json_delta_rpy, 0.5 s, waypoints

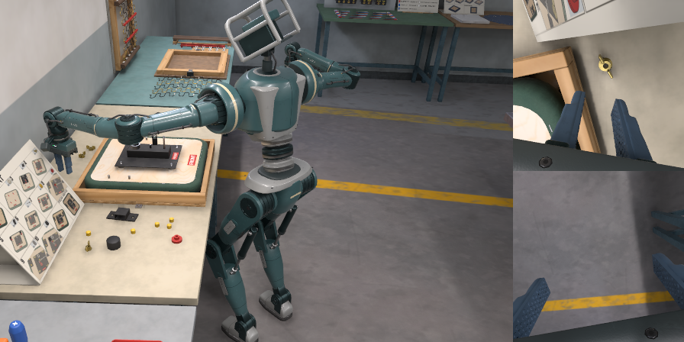R 293 -455 186, 0 0 -100, 71 70 0, 110. L 416 647 111, -1 -1 -100, 94 33 -1, 30. Base. Camera -1156 1284 1030, 60 -63 -50, -71 -70 4

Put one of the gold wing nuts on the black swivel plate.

{"right": {"position": {"x": -0.2, "y": 0.1, "z": 0.1}}, "left": {"position": {"x": 3.5, "y": 16.7, "z": -79.0}, "rotation": {"roll": 0.3, "pitch": -0.2, "yaw": 26.2}}, "base": {"forward": -0.1, "left": -0.1, "turn_left": 0.0}}
